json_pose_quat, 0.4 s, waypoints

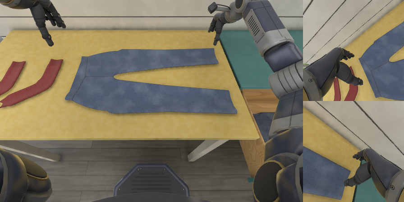R 739 -305 901, 3 0 -100, 100 -1 3, 87, tips 15 -5 124, 21 96 127, 4 99 125, -12 100 122, -28 102 104. L 541 318 1043, 0 0 -100, -100 0 0, 87, tips 15 5 124, 21 -96 127, 4 -99 125, -12 -100 122, -28 -102 104. Base. Head 0 58. Camera 103 0 1312, 53 0 -85, 0 -100 0
{"right": {"position": [0.739, -0.305, 0.901], "rotation": [0.011, 0.710, 0.704, 0.011], "gripper": 0.087, "thumb": [0.015, -0.005, 0.124], "index": [0.021, 0.096, 0.127], "middle": [0.004, 0.099, 0.125], "ring": [-0.012, 0.100, 0.122], "little": [-0.028, 0.102, 0.104]}, "left": {"position": [0.541, 0.318, 1.043], "rotation": [0.001, 0.707, -0.708, 0.002], "gripper": 0.087, "thumb": [0.015, 0.005, 0.124], "index": [0.021, -0.096, 0.127], "middle": [0.004, -0.099, 0.125], "ring": [-0.012, -0.100, 0.122], "little": [-0.028, -0.102, 0.104]}, "base": [0.000, 0.000, 0.000], "head": [0.000, 1.012]}

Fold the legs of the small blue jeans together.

{"right": {"position": [0.738, -0.303, 0.894], "gripper": 0.075, "thumb": [0.015, 0.002, 0.124], "index": [0.021, 0.092, 0.125], "middle": [0.004, 0.091, 0.125], "ring": [-0.012, 0.092, 0.122], "little": [-0.028, 0.095, 0.107]}, "left": {"position": [0.594, 0.310, 1.008], "rotation": [-0.008, 0.706, -0.708, 0.006], "gripper": 0.075, "thumb": [0.015, -0.002, 0.124], "index": [0.021, -0.092, 0.125], "middle": [0.004, -0.091, 0.125], "ring": [-0.012, -0.092, 0.122], "little": [-0.028, -0.095, 0.107]}, "head": [-0.002, 1.011]}
